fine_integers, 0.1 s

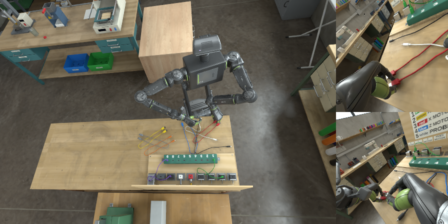R 329 -139 122, -15 87 -48, 99 16 -2, 0, tips 16 37 124, 16 57 125, 7 45 63, -10 43 56, -22 42 51. L 344 0 15, 1 0 -100, -93 -36 -1, 2, tips 15 -36 124, 17 -61 126, 6 -43 72, -10 -40 64, -21 -39 58. Base. Camera 886 -349 1492, -46 -1 -89, 26 96 -15
32949,-13883,12229,-14193,-16547,-8259,0,1556,3652,12386,1591,5699,12539,676,4470,6310,-1014,4335,5552,-2199,4158,5077,34440,-44,1520,-25858,17770,-171,152,1529,-3557,12412,1679,-6093,12595,635,-4325,7153,-995,-4007,6352,-2105,-3921,5766,0,0,0

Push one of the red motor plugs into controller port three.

32932,-13917,12247,-14202,-16557,-8253,0,1789,4916,11978,1798,4401,12033,670,4415,6330,-1027,4364,5530,-2158,4157,5079,34222,-135,2123,-25871,17877,-76,0,1707,-5165,11853,1845,-4139,11901,635,-4325,6853,-997,-4009,6116,-2005,-3921,5466,-10,6,4
